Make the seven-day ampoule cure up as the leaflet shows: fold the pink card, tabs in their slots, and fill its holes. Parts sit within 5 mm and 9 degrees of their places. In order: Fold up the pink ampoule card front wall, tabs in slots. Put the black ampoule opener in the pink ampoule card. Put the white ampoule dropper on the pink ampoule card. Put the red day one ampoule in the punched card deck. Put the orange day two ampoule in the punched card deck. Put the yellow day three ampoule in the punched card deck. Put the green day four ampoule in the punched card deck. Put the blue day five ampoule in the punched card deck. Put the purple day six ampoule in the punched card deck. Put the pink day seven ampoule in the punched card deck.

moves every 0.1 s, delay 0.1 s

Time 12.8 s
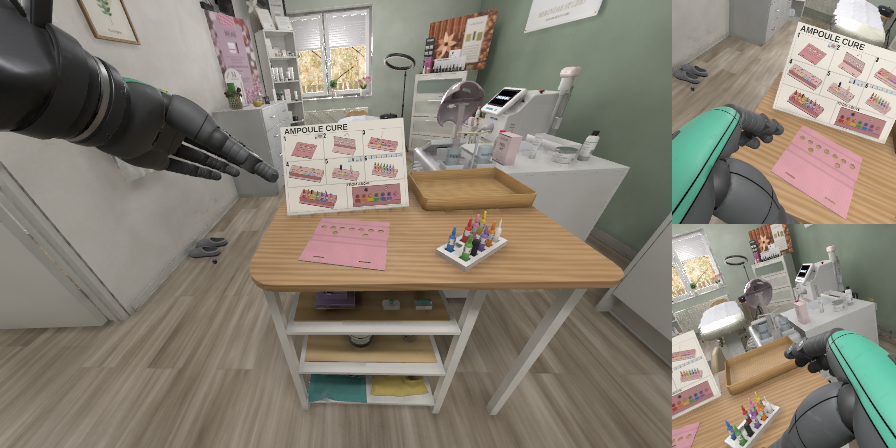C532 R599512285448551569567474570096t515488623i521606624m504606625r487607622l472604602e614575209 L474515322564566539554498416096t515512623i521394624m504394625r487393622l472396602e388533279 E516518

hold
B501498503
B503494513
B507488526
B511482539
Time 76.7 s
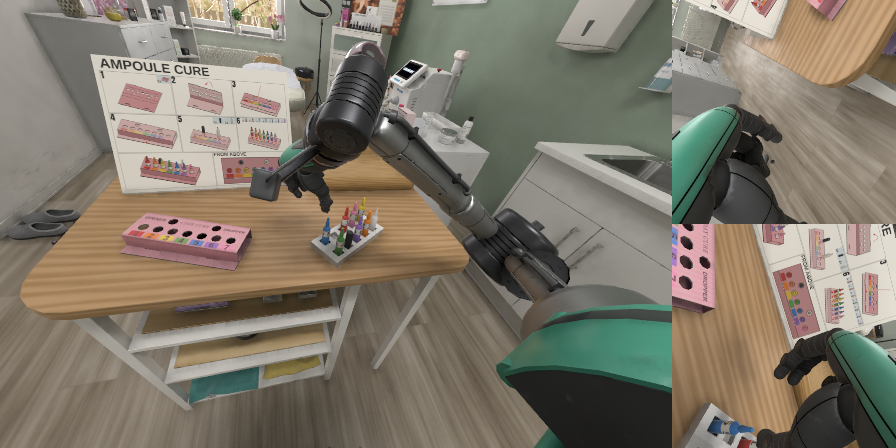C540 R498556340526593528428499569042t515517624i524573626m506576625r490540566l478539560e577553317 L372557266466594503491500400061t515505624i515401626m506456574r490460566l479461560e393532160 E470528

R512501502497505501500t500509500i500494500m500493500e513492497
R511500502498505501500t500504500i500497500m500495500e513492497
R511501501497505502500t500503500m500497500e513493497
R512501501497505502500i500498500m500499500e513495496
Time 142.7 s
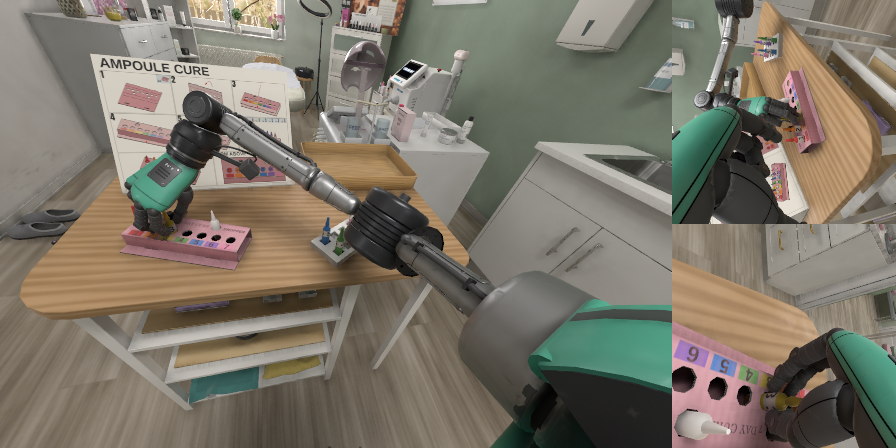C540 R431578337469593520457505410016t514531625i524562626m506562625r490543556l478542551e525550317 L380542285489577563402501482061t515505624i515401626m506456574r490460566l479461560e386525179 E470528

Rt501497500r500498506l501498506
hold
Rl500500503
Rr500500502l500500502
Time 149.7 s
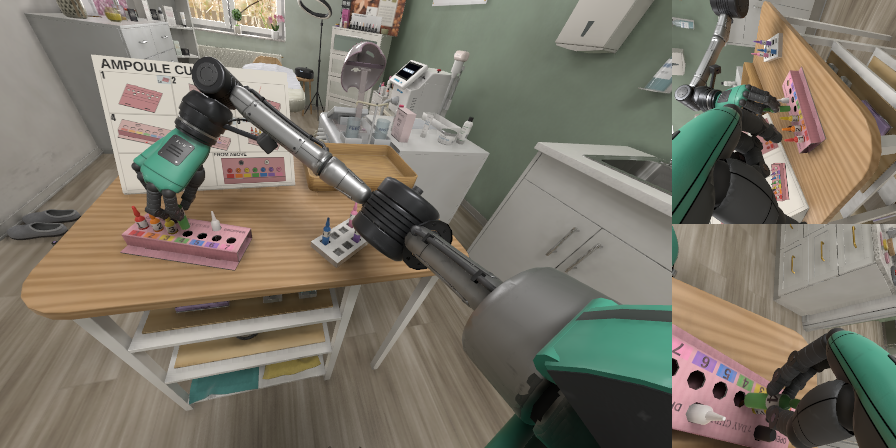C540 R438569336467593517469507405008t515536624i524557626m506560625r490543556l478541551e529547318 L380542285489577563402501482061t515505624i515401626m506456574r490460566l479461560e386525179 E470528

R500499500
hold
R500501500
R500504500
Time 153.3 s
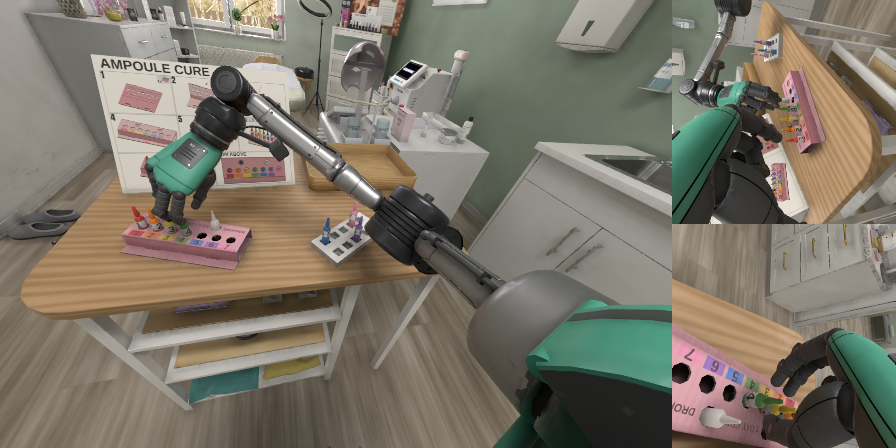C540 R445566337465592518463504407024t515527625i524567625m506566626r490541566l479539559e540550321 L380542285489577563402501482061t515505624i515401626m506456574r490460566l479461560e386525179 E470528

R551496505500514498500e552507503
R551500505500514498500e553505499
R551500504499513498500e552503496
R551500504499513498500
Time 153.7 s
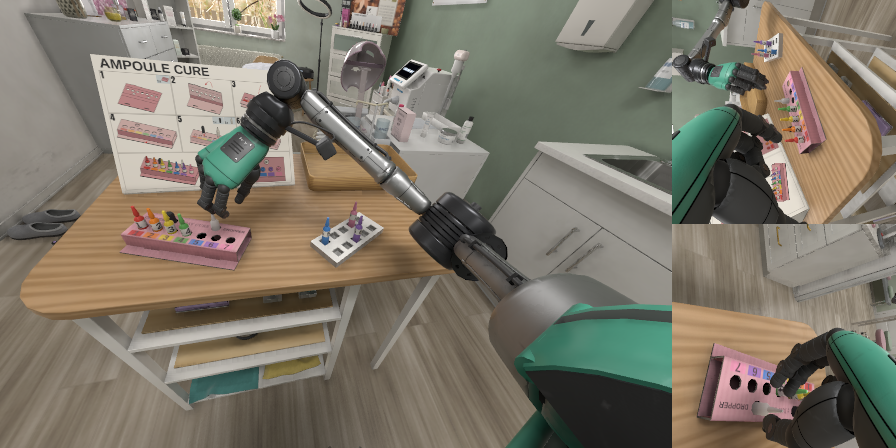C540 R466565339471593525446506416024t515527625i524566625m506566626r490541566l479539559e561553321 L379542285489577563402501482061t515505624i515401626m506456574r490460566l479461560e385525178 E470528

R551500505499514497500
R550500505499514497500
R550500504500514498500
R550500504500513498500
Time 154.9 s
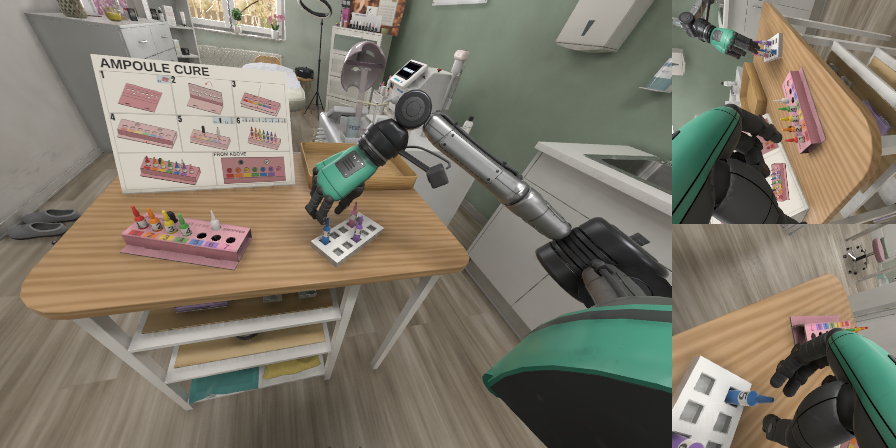C540 R507567344488594532419509442024t515527625i524566625m506566626r490541566l479539559e598547307 L380542285489577563402501482061t515505624i515401626m506456574r490460566l479461560e385525179 E470528

R500504500
R498511501
R498517501
R499520500
R500520500
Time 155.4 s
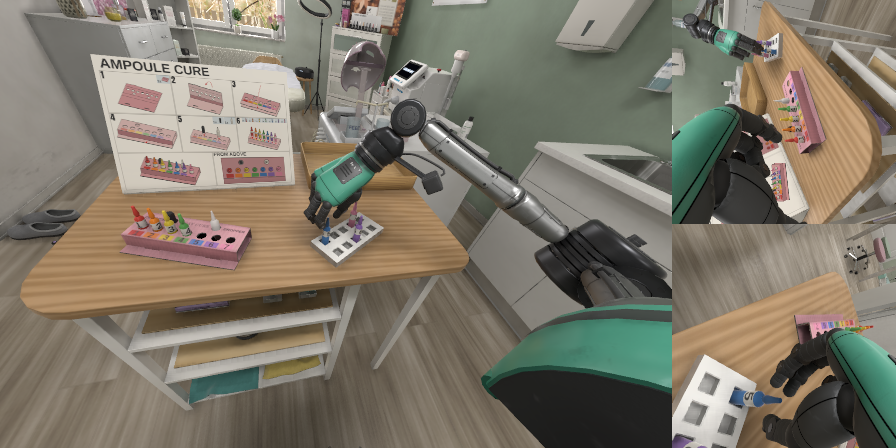C540 R506572344488594531419509442024t515527625i524566625m506566626r490541566l479539559e598548306 L380542285489577563402501482061t515505624i515401626m506456574r490460566l479461560e386525179 E470528

R500516500
R500511500
hold
hold
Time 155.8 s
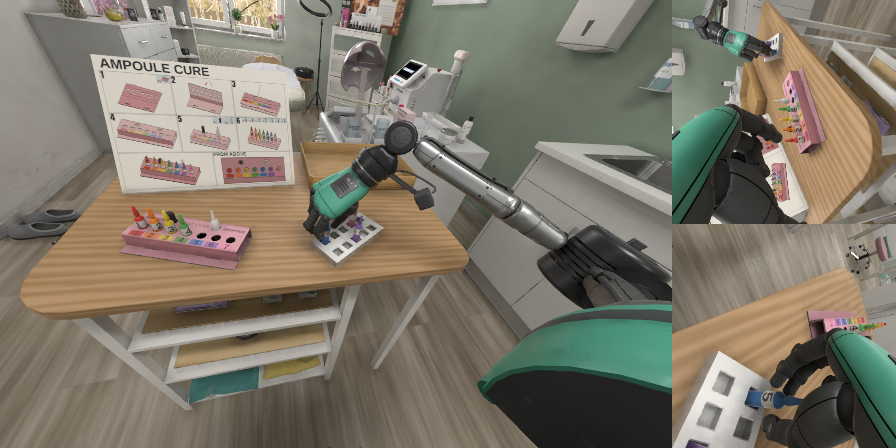C540 R506578344488594531419509442024t515527625i524566625m506566626r490541566l479539559e599549305 L380542285489577563402501482061t515505624i515401626m506456574r490460566l479461560e385525179 E470528

hold
Rt500506500i500495500m500494500
hold
Rt500506500i500495500m500494500
Rt500505500i500495500m500494500
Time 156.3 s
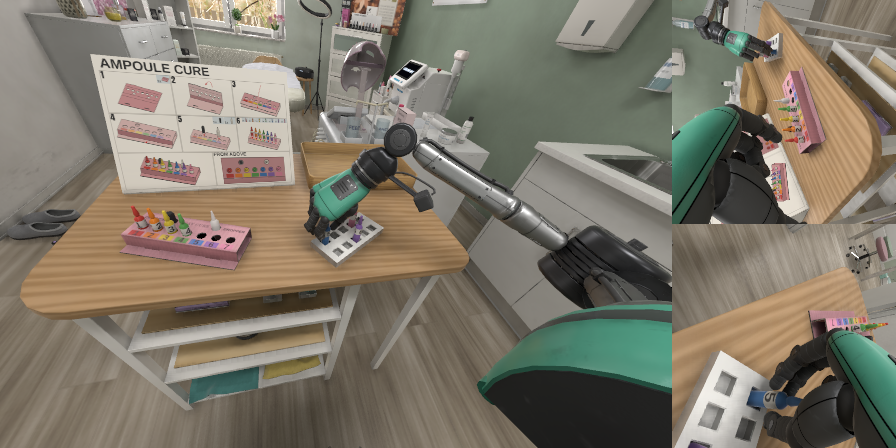C540 R506578344488594532419509442014t515532625i524562625m506561626r490541566l479539559e599549305 L380542285489577563402501482061t515505624i515401626m506456574r490460566l479461560e385525179 E470528

Rt500505500i500495500m500494500
Rt500501500i500499500m500494500
Rt501505499i499497499m500498499
Rt501510497i499496499m500497498r500500499l500500499
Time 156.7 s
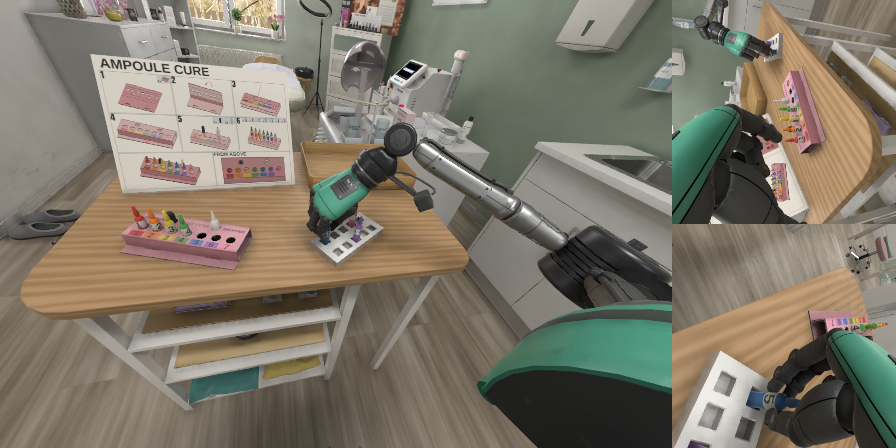C540 R506578344488594532419509442010t515533625i524560626m506556627r490541566l479539559e599549305 L380542285489577563402501482061t515505624i515401626m506456574r490460566l479461560e385525179 E470528

Rt501512496i499495498m500497497r500500497l500500497
Rl501500497
R500496500t501509497r500500497
R500489500r500500497l501501498e501495501
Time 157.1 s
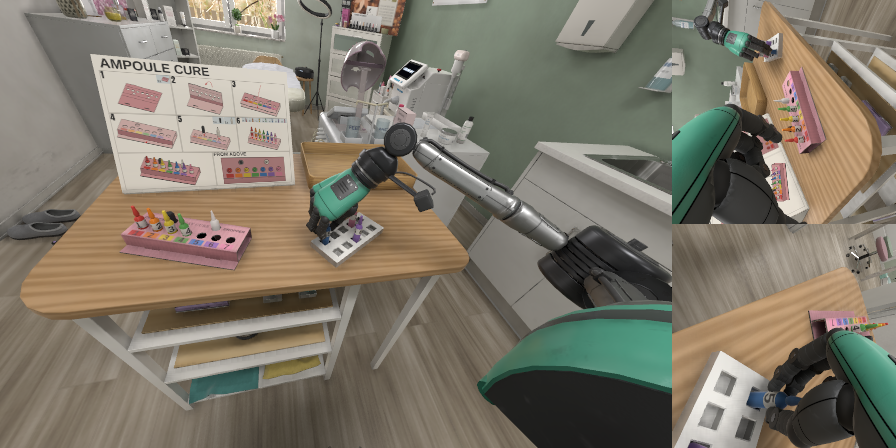C540 R506578344488594531419509442008t515535624i524560626m507557625r490541563l479539557e599549305 L380542285489577563402501482061t515505624i515401626m506456574r490460566l479461560e385525179 E470528

R498479499500499500500l500500498
R495471499500497500500r500500497l500500498
R487472498500492500500l500500498
R477479497500486499500r500501497l500501498
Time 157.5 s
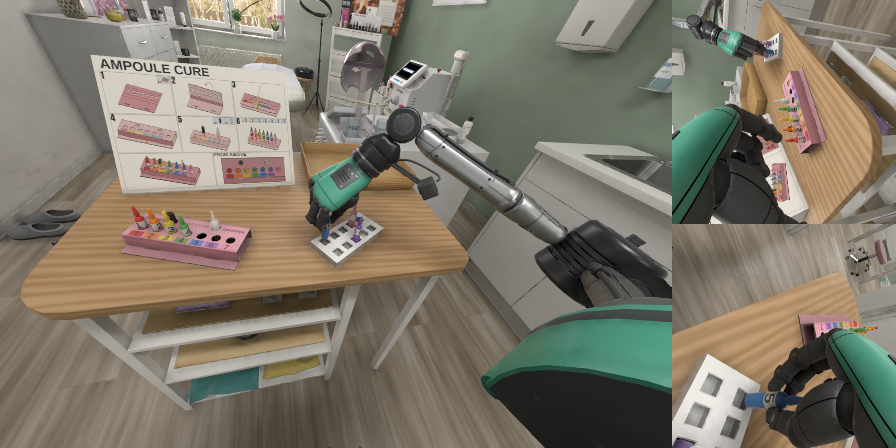C540 R505569344487594531421509440008t515535624i524560626m507557625r490540560l479539554e595549309 L379542285489577563402501482061t515505624i515401626m506456574r490460566l479461560e385525179 E470528

R471488496499482499500
R469495497499480499500
R469499497499480499500r500501498l500501499
R469500497499481499500
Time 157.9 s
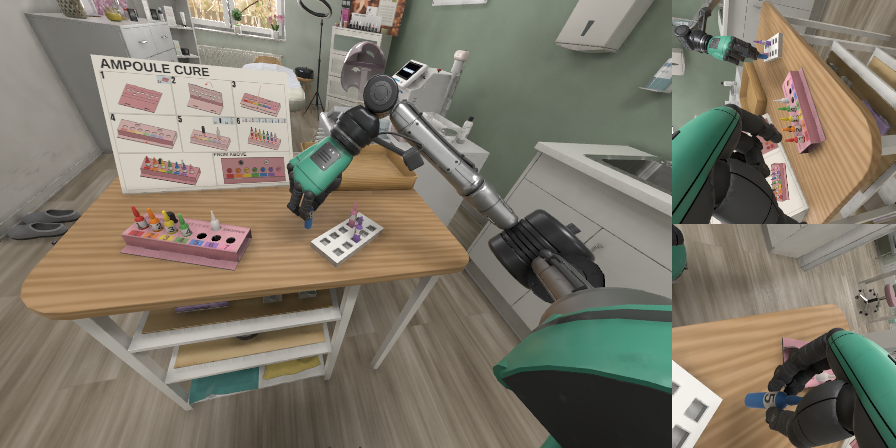C540 R493565342481595526439509421008t515535624i524560626m507557625r490541558l478540552e578552317 L380542285489577563402501482061t515505624i515401626m506456574r490460566l479461560e386525179 E470528

R469499497499481500500
R468499496500481500500
R468499496500481499500
R469500497499481499500
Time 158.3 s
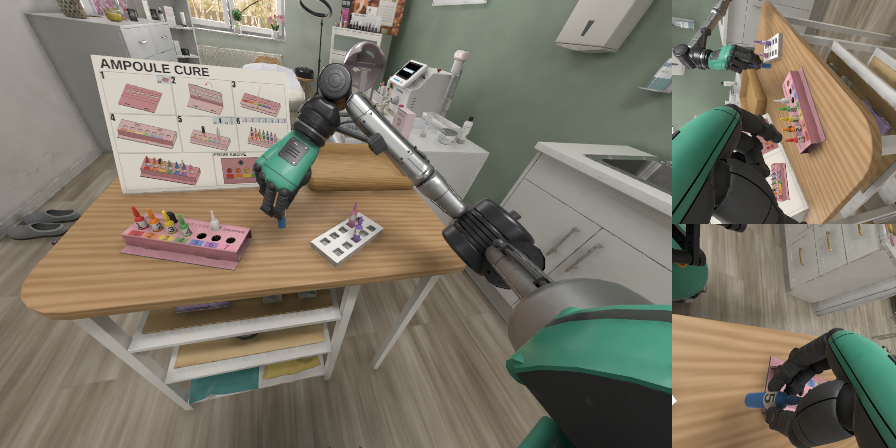C540 R480565340475595519462508408008t515535624i524560626m507557625r490542556l478541552e560551321 L380542285489577563402501482061t515505624i515401626m506456574r490460566l479461560e385525179 E470528

R469500497499481500500e460486506
R469500496499481500500e464479505
R469498496500481499500e463473503
R469499497500481499500e459475499
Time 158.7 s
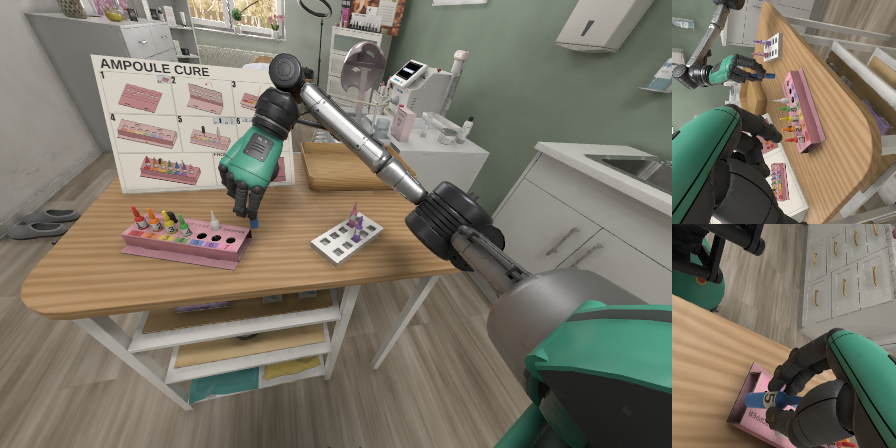C540 R467565339472596510489507401008t515535624i524560626m507557625r490542556l478541551e545544323 L380542285489577563402501482061t515505624i515401626m506456574r490460566l479461560e385525179 E470528

R468499497500481500500e456475496
R468500497499480500500e452475491
R468500497499481500500e448473485
R469500497499481499500e442471475
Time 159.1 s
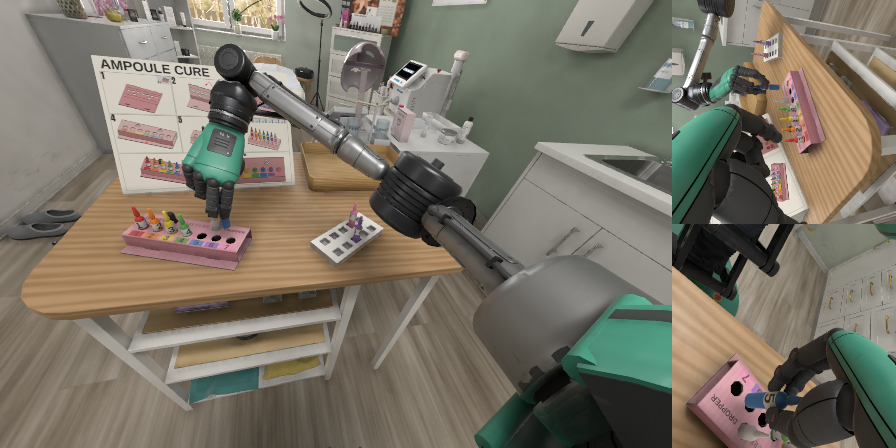C540 R454565337472596500517505402008t515535624i524560626m507557625r490542556l478541551e525533319 L380542285489577563402501482061t515505624i515401626m506456574r490460566l479461560e385525178 E470528

R475503497500485499500t501510497i499494498m499495498r500501500e449476472
R485510498501491500500t501511497i499493498l500501499e466490480 Le500498499
R494512500501496500500e484499489
R499508501
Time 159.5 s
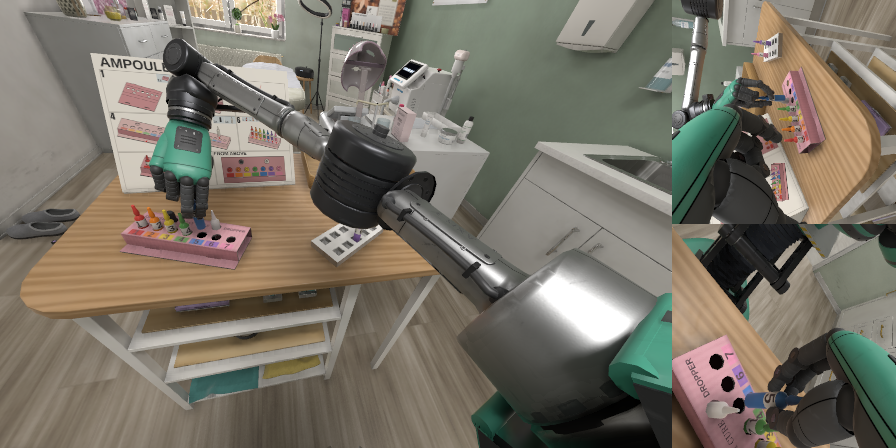C540 R445568336473596495535505406008t514535624i524560626m506556625r490543556l478542551e510528310 L380542285489577563402501482061t515505624i515401626m506456574r490460566l479461560e386525178 E470528

Rr499500499
hold
Rt502509497m500497498
R500500500499502500500t502508498i498494498m500497499
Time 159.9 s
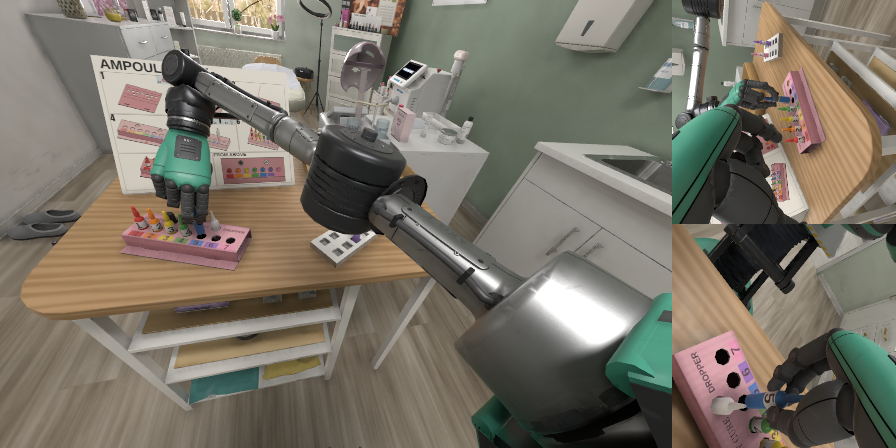C540 R445569336473596495535505407007t514536624i525560626m506556625r489543556l478542551e509528310 L380542285489577563402501482061t515505624i515401626m506456574r490460566l479461560e386525178 E470528

R500500501499504500500
R500501501498506501500l501500501
R500501500498507501500
R500502501498507500500
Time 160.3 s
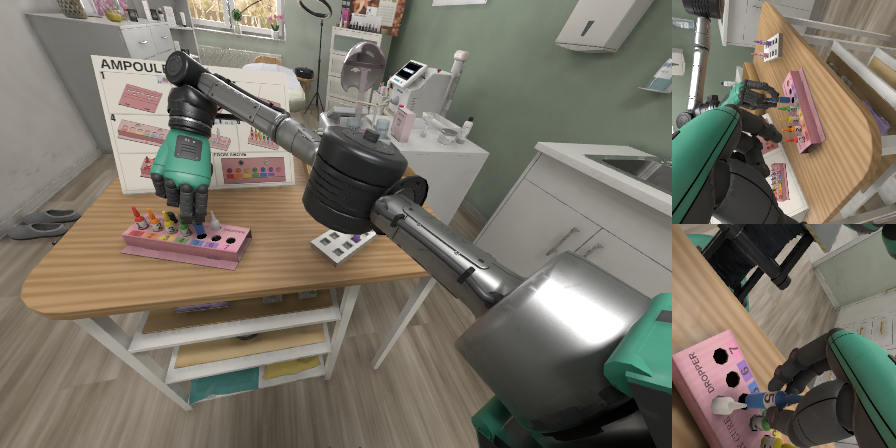C540 R445569336472596495530503405008t515535625i524560626m506556625r489543556l478542551e511529312 L380542285489577563402501482061t515505624i515401626m506456574r490460566l479461560e386525178 E470528

R500502501498507500500
R500501500498507500500
R500501500498507500500
R500501500499505500500
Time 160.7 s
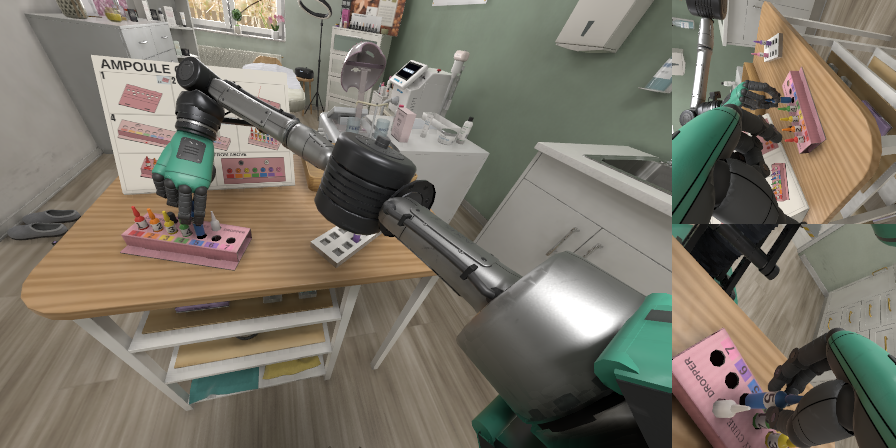C540 R444570336472596495520501402008t515535625i524560626m506556625r489543556l478542551e514531314 L380542285489577563402501482061t515505624i515401626m506456574r490460566l479461560e386525178 E470528

hold
hold
R500499500
hold
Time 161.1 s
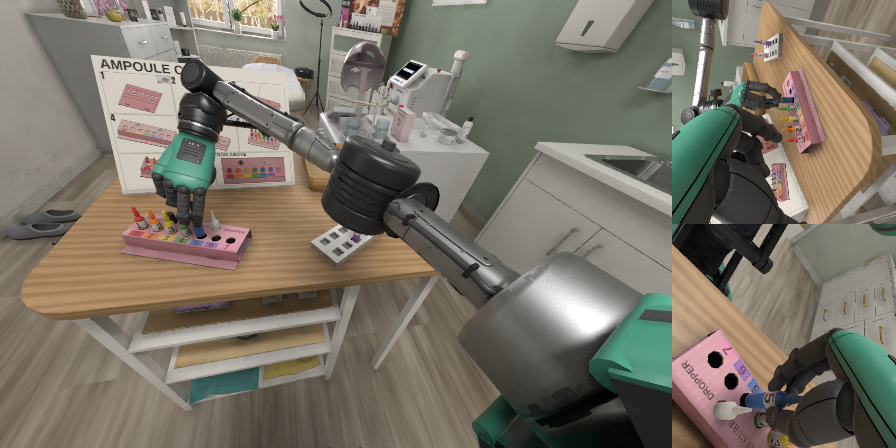C540 R444571337472596496517500401008t515535625i524560626m506556625r489543556l478542551e515531314 L380542285489577563402501482061t515505624i515401626m506456574r490460566l479461560e386525178 E470528

hold
R501502500
R502505501
R501507501
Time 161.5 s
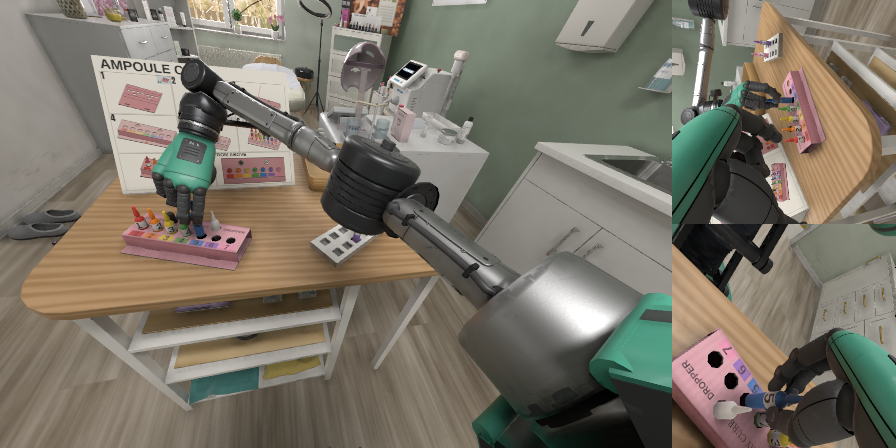C540 R444571337472596495517500401008t515535625i524560626m506556625r489543556l478542551e515532314 L380542285489577563402501482061t515505624i515401626m506456574r490460566l479461560e386525178 E470528

R500506500
R500508499501500500500
R500510499502500499500
R500512499502500499500
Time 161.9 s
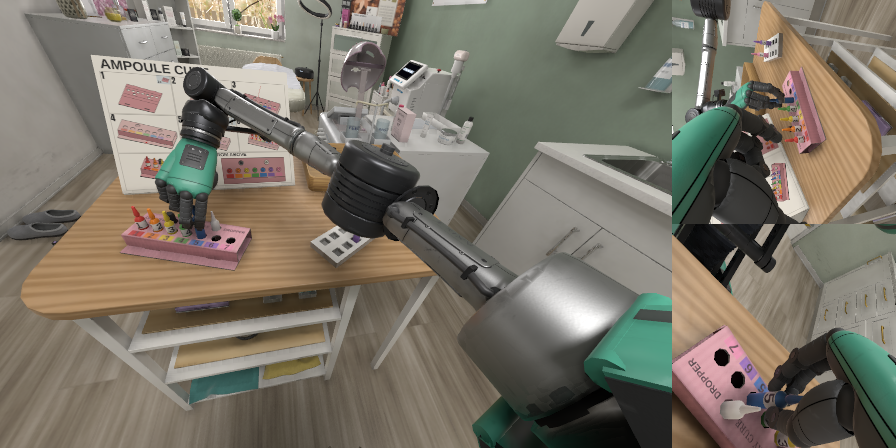C540 R445574337472596496517501401008t515535625i524560626m506556625r489543556l478542551e516534315 L380542285489577563402501482061t515505624i515401626m506456574r490460566l479461560e386525178 E470528

R499511499502500499500
R500508499502500499500
R500504499
hold
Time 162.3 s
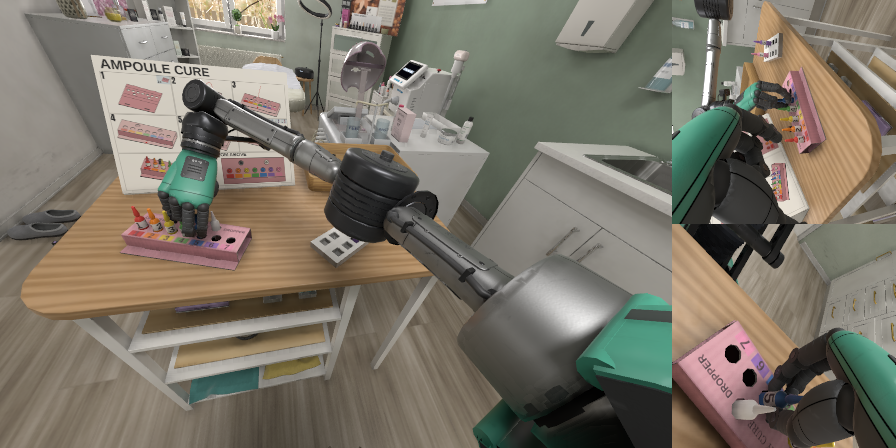C540 R444578336474596499517503401008t515535625i524560626m506556625r489543556l478542551e517535315 L380542285489577563402501482061t515505624i515401626m506456574r490460566l479461560e386525178 E470528

hold
R500500500
Rt500508497i499493498m500498499
Rt500506498i499495498
Rt500502500i500498500m500499500
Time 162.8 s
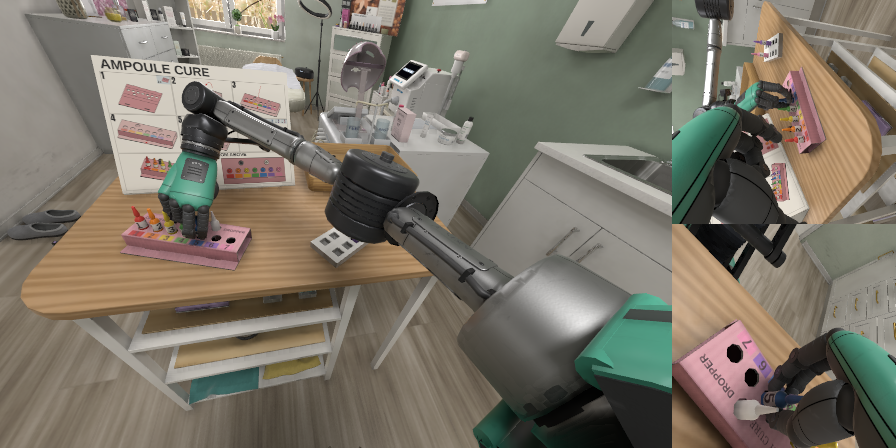C540 R444579337473596499517504401008t514535624i524560626m506556625r489543556l478542551e516535315 L380542285489577563402501482061t515505624i515401626m506456574r490460566l479461560e386525178 E470528

Rt501499500i500501500m500501500
Rt501499500i500502500
Rt500498500i499502500m500502500
Rt500498500i500503500m500503500
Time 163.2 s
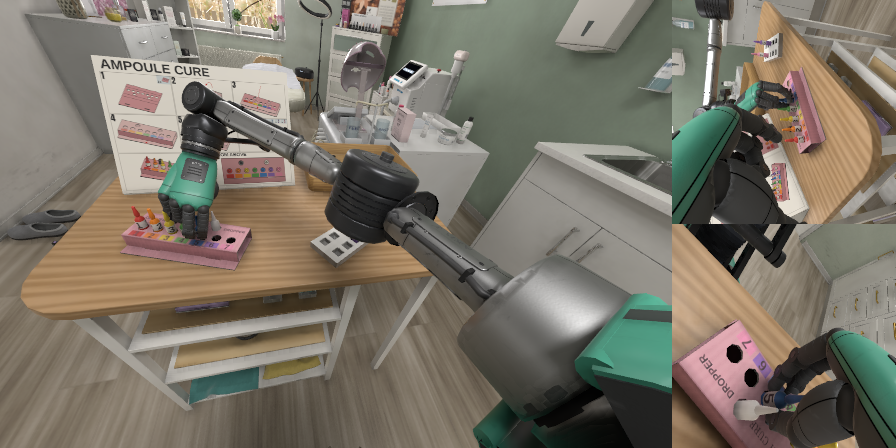C540 R444579337473596499517504401011t515533625i524562626m506557625r489543556l478542551e516535315 L380542285489577563402501482061t515505624i515401626m506456574r490460566l479461560e386525178 E470528

Rt500495500i500505500m500507500r500499501l500499501
Rt500494500m500508500r500499502l500500503
Ri500502500r500498506l500499504
Rr500499504l501497504
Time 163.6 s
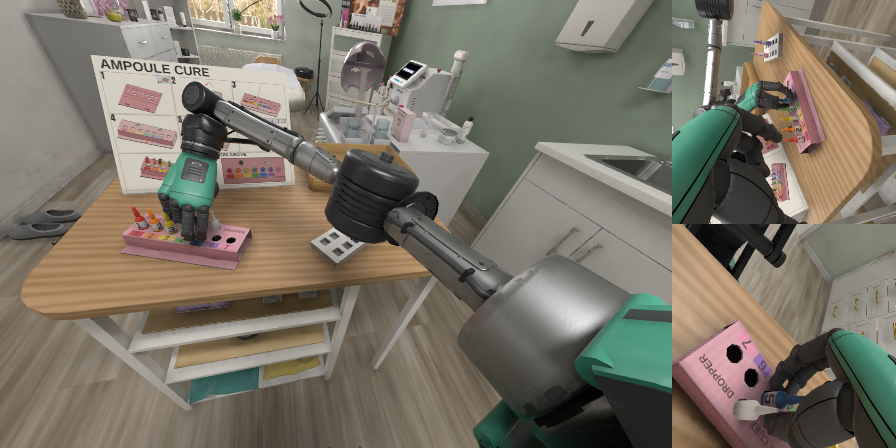C540 R444579337473596499517504401022t515528625i524567626m506565626r490542558l478542553e516535315 L380542285489577563402501482061t515505624i515401626m506456574r490460566l479461560e386525178 E470528

Rr501498504l501498505
Rt501500500r501498503l501499503
R500498500r500499503
R500489499l500500502
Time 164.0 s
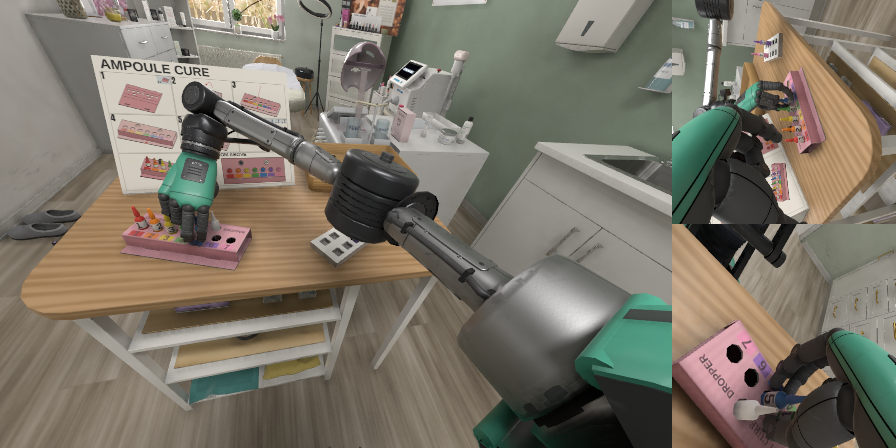C540 R444579337473596499517504401024t515527625i524567626m506566626r490539563l479539558e516535315 L380542285489577563402501482061t515505624i515401626m506456574r490460566l479461560e386525178 E470528

R503479500500501500500
R513469501501504500500r500501501e523489512
R526465503502508501500r500501501e543491520
R542475505502513502500r500501501e565501523
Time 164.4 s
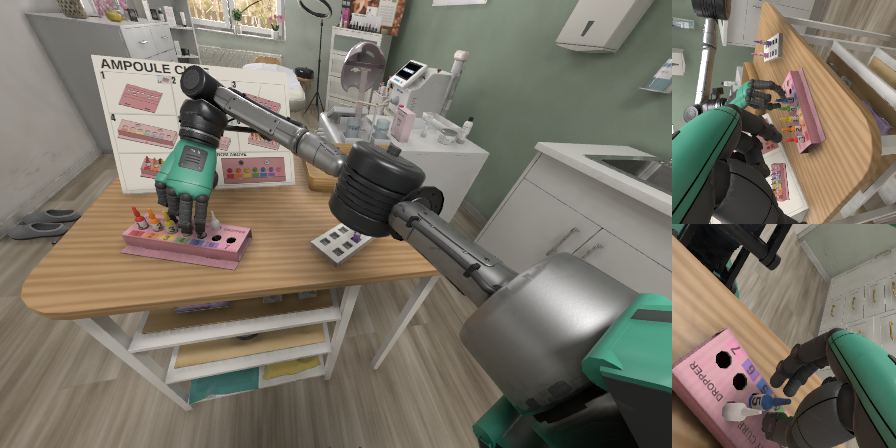C540 R448569337474596501513505401024t515527625i524567626m506566626r490540565l478539560e525532319 L380542285489577563402501482061t515505624i515401626m506456574r490460566l479461560e386525179 E470528

R553487506502516504500e577510519
R559498506502517504500e581513511 L501500500500500501500
R560500506502518503500e578510502
R559501506502518503500e574507494
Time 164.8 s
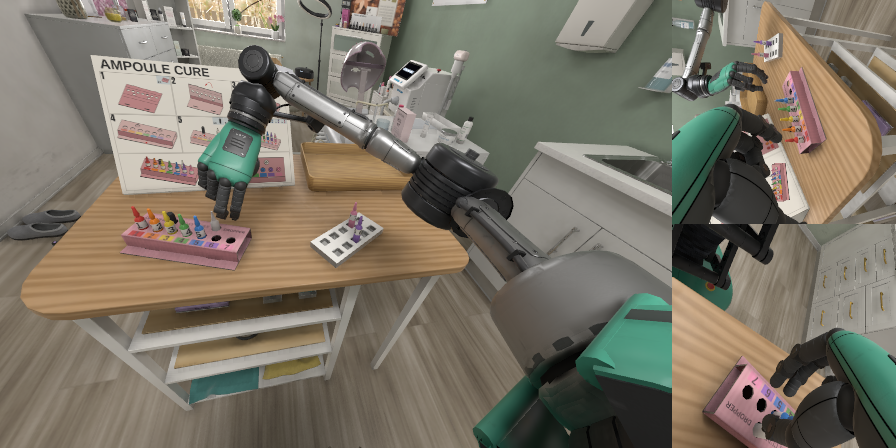C540 R468565340470595511491509401024t515527625i524567626m506566626r490540566l478539560e556536324 L379542285488577563402500482061t515505624i515401626m506456574r490460566l479461560e385525178 E470528

R558500506502518503500e570505487
R557500506502518503500e566502481
R558501507501518503500e563499475
R558501507502518503500e559496470
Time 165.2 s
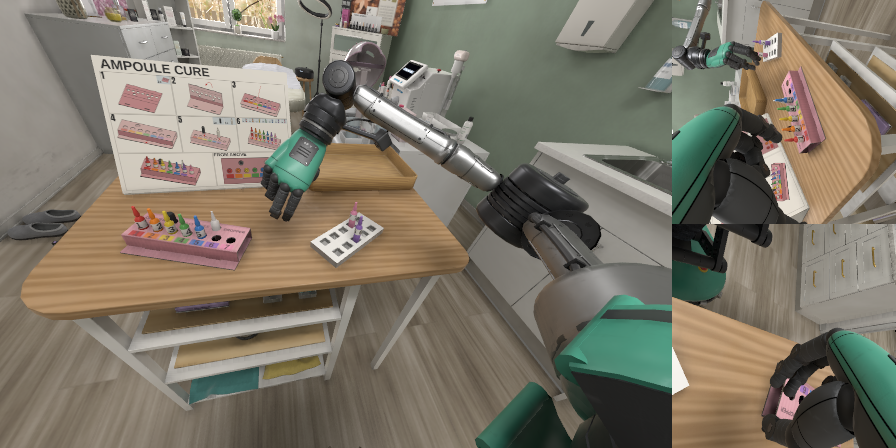C540 R492565343470593522465511407024t515527625i524567626m506566626r490540566l478539560e585536317 L380542285488577563402500482061t515505624i515401626m506456574r490460566l479461560e386525178 E470528

R557500507502517503500e557492464
R556500506502517503500
R552501506502516503500
R539505504502512502500
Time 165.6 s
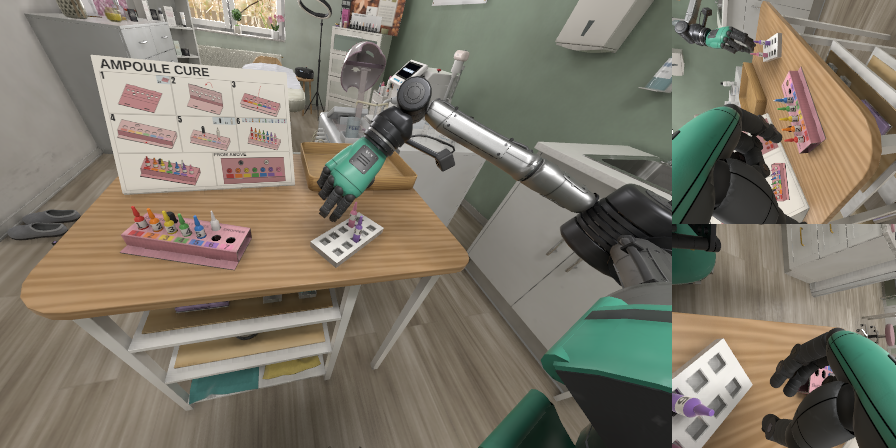C540 R515565346473591532443512419024t515527625i524567626m506566626r490540566l478539560e606533302 L380542285488577563402500482061t515505624i515401626m506456574r490460566l479461560e386525178 E470528

R524509503501508501500
R510508502
hold
hold
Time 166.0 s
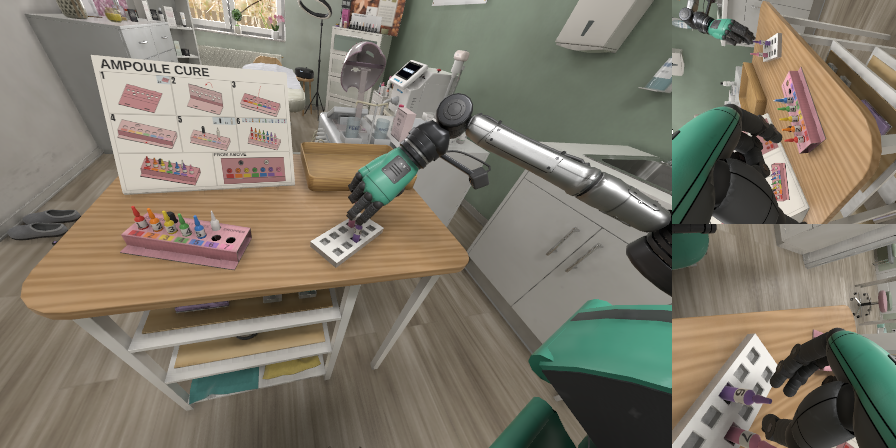C540 R524568347474590536435512425024t515527625i524567626m506566626r490540566l478539560e611531296 L380542285488577563402500482061t515505624i515401626m506456574r490460566l479461560e386525178 E470528

hold
R501506500
R501514500
R500520500
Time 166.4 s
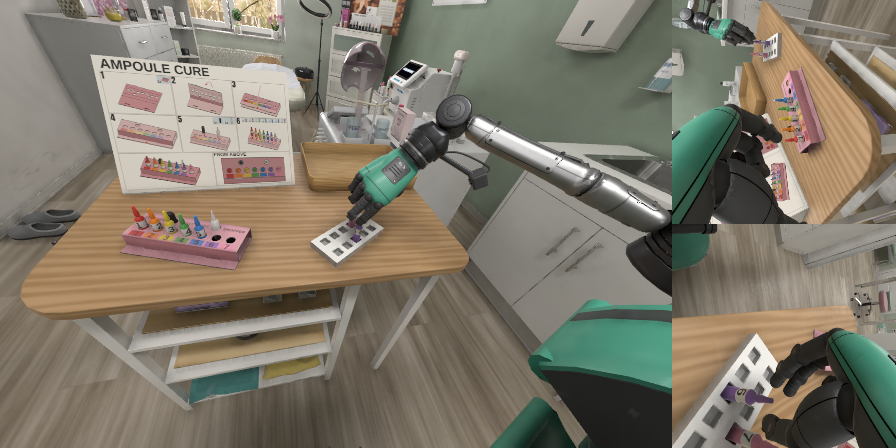C540 R524569348475590536435512425024t515527625i524567626m506566626r490540566l478539560e611531296 L380542285488577563402500482061t515505624i515401626m506456574r490460566l479461560e386525178 E470528

R500520501
R500517500
R501513500
R500507500
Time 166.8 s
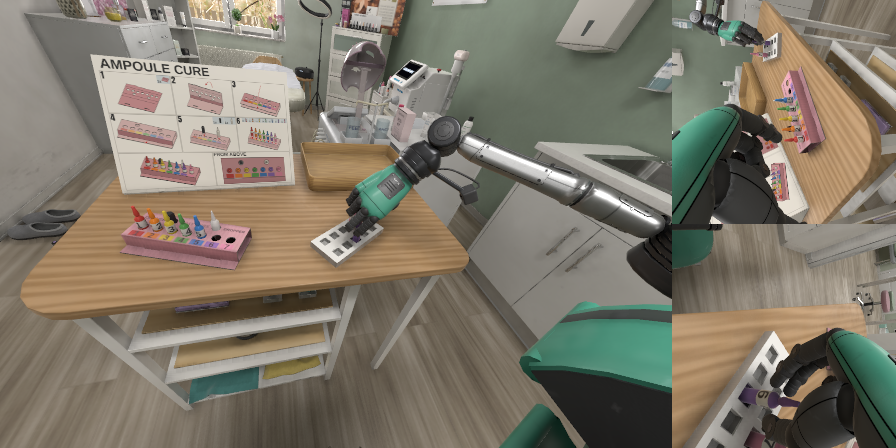C540 R524577348475590536435512425024t515527625i524567626m506566626r490540566l478539560e611532296 L380542285488577563402500482061t515505624i515401626m506456574r490460566l479461560e386525178 E470528

R500502500
hold
Rt500504500i500496500m500497500
Rt500506500i500493500m500494500
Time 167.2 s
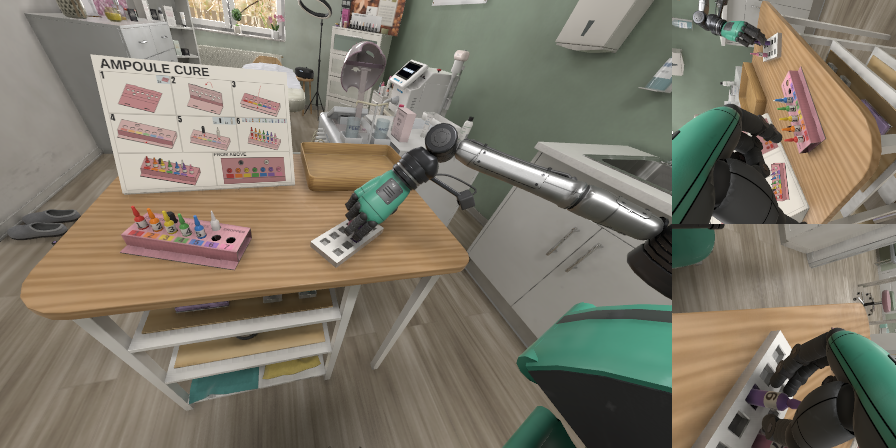C540 R524578348475590536435512425023t515528625i524566626m506566626r490540566l478539560e611532296 L380542285488577563402500482061t515505624i515401626m506456574r490460566l479461560e386525178 E470528

Rt500506500i500493500
Rt500505500i500493500m500494500
Rt500505500m500494500
Rt500500499i499498499m500494499
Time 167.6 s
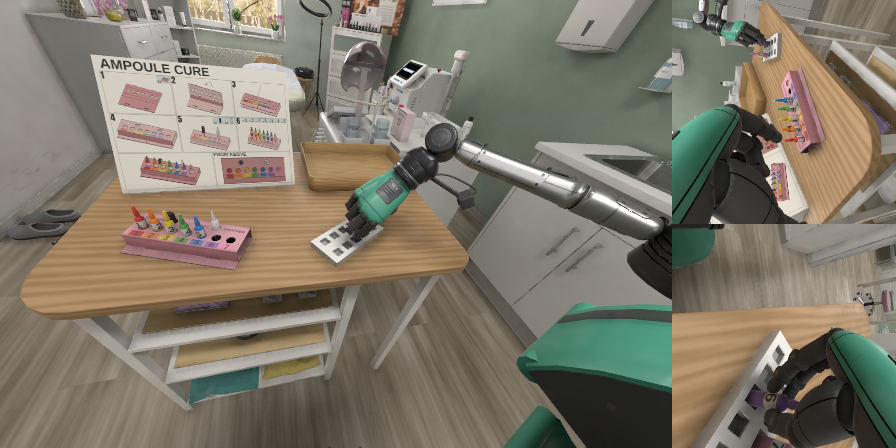C540 R524578348475590536435512425011t515533625i525559627m506558626r490540566l478539560e611532296 L380542285488577563402500482061t515505624i515401626m506456574r490460566l479461560e386525178 E470528

Rt500503499i499496499m500499499
Rt501509497i499494498m500498498l501500499
Rt501514496i499493498m500497498r500500497l501500497
Rm500496498
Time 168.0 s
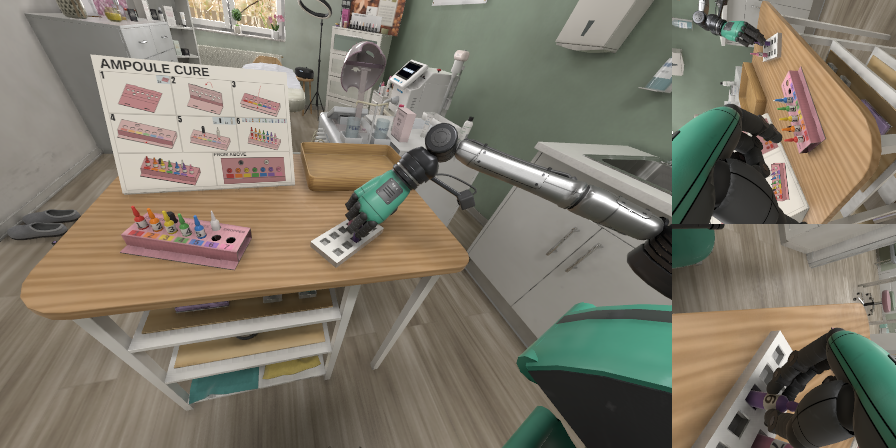C540 R524578348475590536435512425009t515533624i524558626m506557625r490540565l479539559e611532296 L380542285488577563402500482061t515505624i515401626m506456574r490460566l479461560e386525178 E470528

R500499500i498492497r500500497l501500497
R500492500m500495498r500500497l501500497
R500484500
R496474499t502513496r500500497l500500498
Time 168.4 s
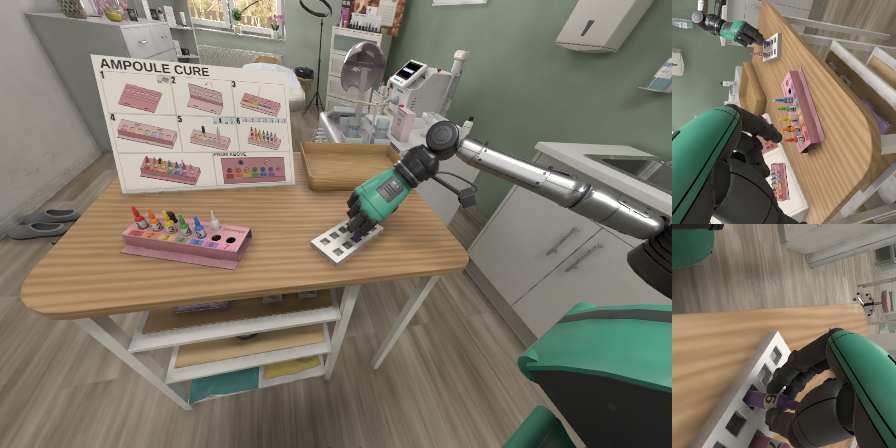C540 R524575348475590536435512425009t514534624i524557626m506557625r490540561l479539555e611532296 L380542285488577563402500482061t515505624i515401626m506456574r490460566l479461560e386525178 E470528

R488470498500499500500r500501497l500500498
R471475495499497500500l500500498
R455484493499495500500r500501498l500501498
R446493491498494499500e466509533
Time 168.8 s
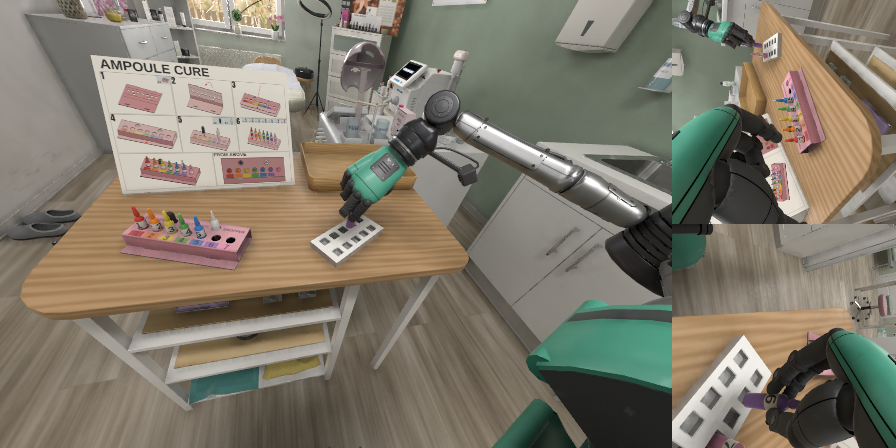C540 R513566346473590534438511422008t514534624i524557626m507557625r490541558l479540553e604534303 L379542285488577563402500482061t515505624i515401626m506456574r490460566l479461560e385525178 E470528

R444497491498494499500e462507532
R444499490499494500500r499501499l500501499
R444499490499494500500
R445499491499494500500
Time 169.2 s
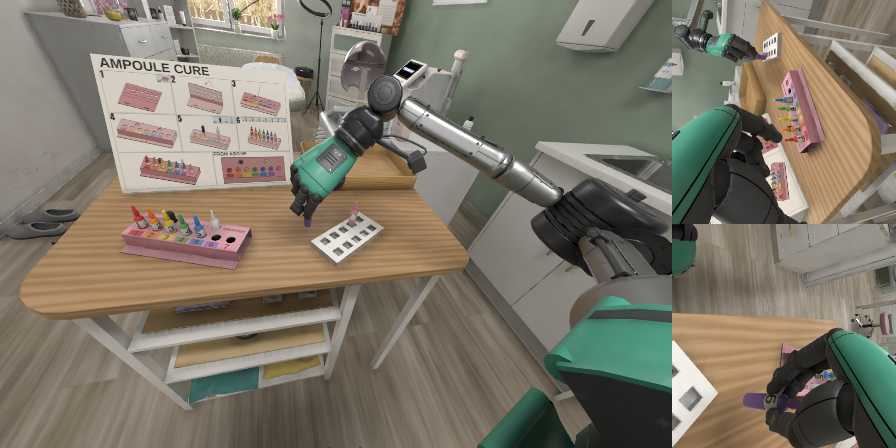C540 R490565342472591530445510417008t514534624i524557626m507557625r490542557l478541551e587537315 L380542285488577563402500482061t515505624i515401626m506456574r490460566l479461560e386525178 E470528

R444499491499495500500r500501499l500501499
R444500491498495500500e450499517
R445499490498494500500
R446499490499494500500
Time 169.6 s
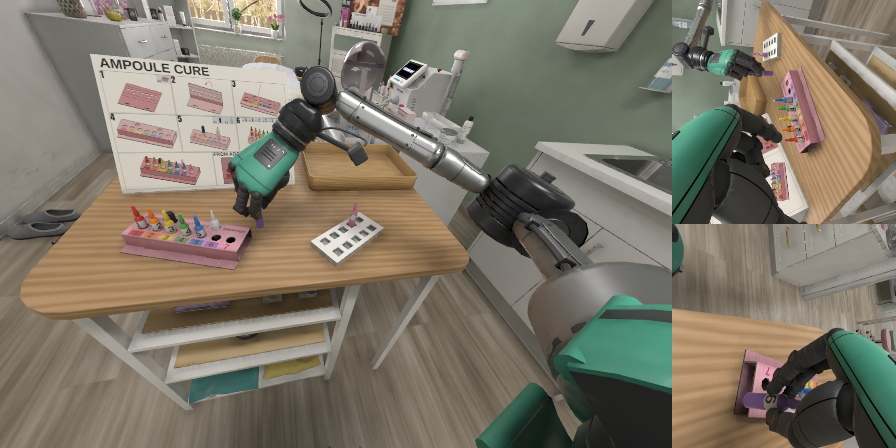C540 R467565338471592525452508413008t514534624i524557626m507557625r490543556l478542551e566537323 L380542285488577563402500482061t515505624i515401626m506456574r490460566l479461560e386525178 E470528

R450501491499495500500
R465507495500497500500
R482513498500498501500
R495511499
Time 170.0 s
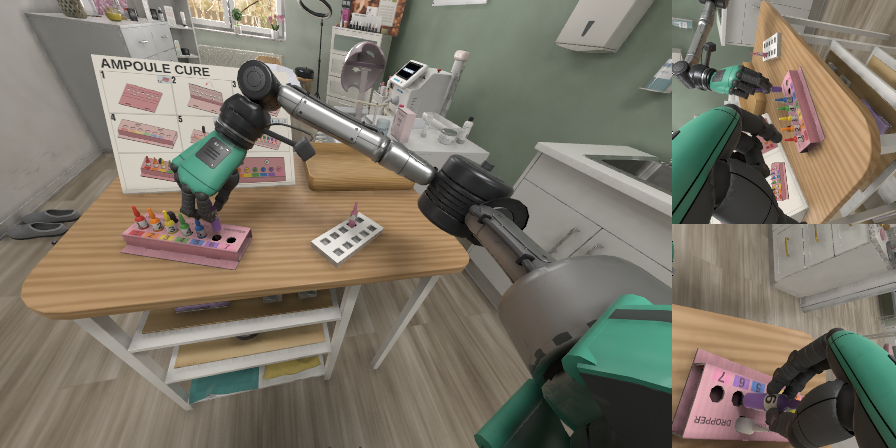C540 R452568335470593522457507410008t514534624i524557626m507557625r490543556l478542551e551538324 L380542285488577563402500482061t515505624i515401626m506456574r490460566l479461560e386525178 E470528

Rt503513497m499494498r500501500
hold
hold
R500503501
